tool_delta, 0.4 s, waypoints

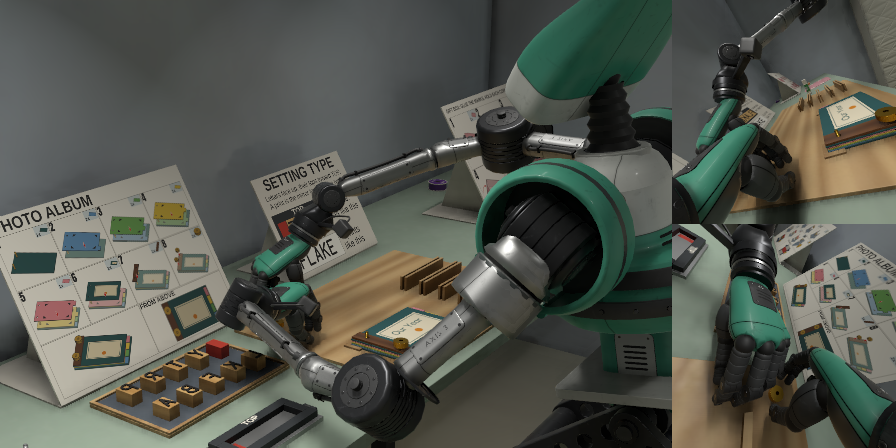R -102 707 1682, 0 100 0, -91 0 -42, 36, tips 15 22 125, 24 72 125, 7 72 125, -10 40 66, -22 39 60. L -42 716 1623, 32 86 39, -27 48 -83, 12, tips 15 -34 124, 21 -61 126, 4 -61 125, -12 -61 122, -28 -64 109. Base. Camera 1522, 0 31 95, 100 0 0

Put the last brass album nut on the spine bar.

R499500514500500500499t500500500i500500500m500500500r500501500l501500499 L499504508500501500517t497516503i500500500m500500500l500500500
